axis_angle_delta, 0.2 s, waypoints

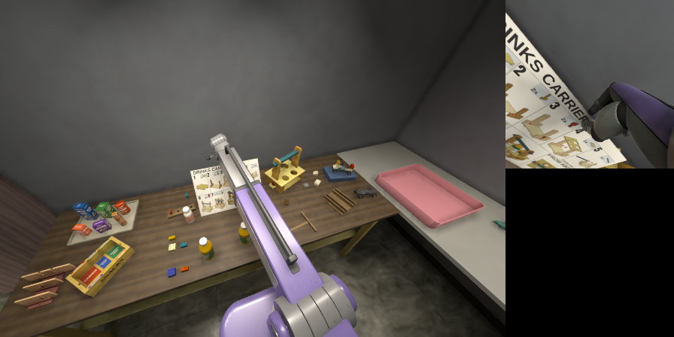R 789 37 245, -17 -31 -94, 98 -1 -18, 0, tips 15 41 121, 17 55 121, 7 34 76, -8 28 66, -17 31 57. Base. Camera 36 146 897, 70 -23 -67, -31 -95 0

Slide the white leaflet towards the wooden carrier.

position: -0.1 -2.2 -0.1; rotation: 0.03 -0.63 -0.77 0.5; gripper: 0.0; thumb: 0.2 1.8 -0.8; index: 0.3 -1.5 -0.6; middle: 0.0 -0.1 -0.6; ring: 0.0 0.0 -0.3; little: 0.0 0.0 0.0
